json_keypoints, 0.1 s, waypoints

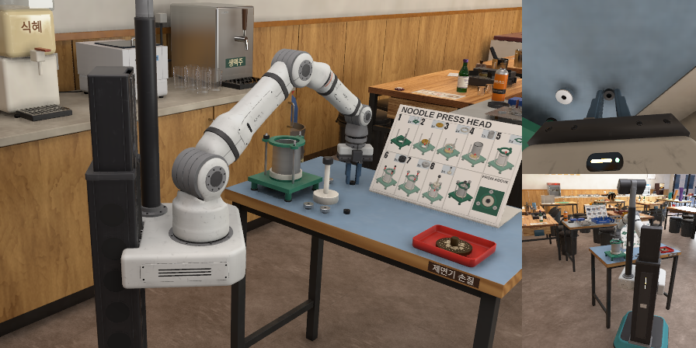R 566 414 14, -1 0 -100, 100 -5 -1, 19. Base. Camera 49 -1415 656, 11 94 -32, 99 -11 3
{"arm": {"points": [566.5, 414.0, 134.3, 546.3, 415.0, 14.5, 585.1, 413.0, 14.2]}, "base": [0.0, 0.0, 0.000]}

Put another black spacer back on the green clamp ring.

{"arm": {"points": [555.9, 414.8, 164.3, 545.8, 415.6, 44.4, 565.7, 414.5, 44.3]}, "base": [0.3, 0.0, 0.000]}
